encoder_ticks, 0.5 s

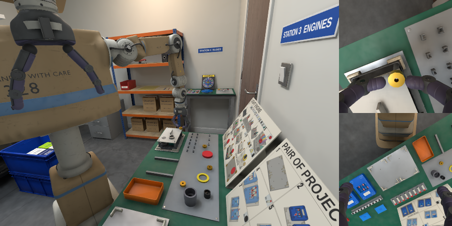R joints 134 -10 -91 85 -84 44 97, 284 10 1228, 0 0 -100, 0 100 0, 126, tips 0 -74 146, 0 74 147. L joints 18 103 -104 101 -4 1 -80, 13 607 846, 0 0 -100, 97 22 -1, 26, tips 0 22 130, 0 -21 131. Torso joints 603. Base. Camera 674 -28 1287, -72 60 -34, 66 75 -7
3573,1930,1015,3014,1091,2544,3155,126,0,-74,146,0,74,147,2248,3219,863,3199,2007,2061,1134,26,0,22,130,0,-21,131,603,0,0,2048

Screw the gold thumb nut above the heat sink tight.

3572,1930,1015,3015,1092,2543,3156,126,0,-74,146,0,74,147,2347,3224,800,3202,1966,2055,1808,27,0,22,130,0,-21,131,603,0,0,2048
